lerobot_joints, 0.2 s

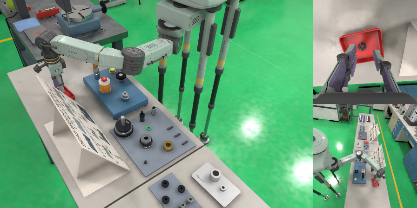R joints -18 104 86 82 76 96 -47, 750 -234 71, 0 0 -100, 30 95 0, 36. Torso joints 617. Base. Camera 1191 740 908, -55 -46 -70, -66 75 2
{"j1.pos": -18.3, "j2.pos": 104.5, "j3.pos": 85.7, "j4.pos": 81.9, "j5.pos": 76.3, "j6.pos": 96.0, "j7.pos": -47.2, "grip.pos": 30, "t1.pos": 616.8, "forward.pos": 0.0, "left.pos": 0.0, "turn_left.pos": 0.0}

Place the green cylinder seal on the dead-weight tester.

{"j1.pos": -23.0, "j2.pos": 107.3, "j3.pos": 82.0, "j4.pos": 84.4, "j5.pos": 73.4, "j6.pos": 99.1, "j7.pos": -53.2, "grip.pos": 30, "t1.pos": 616.5, "forward.pos": -0.2, "left.pos": -0.1, "turn_left.pos": 0.0}
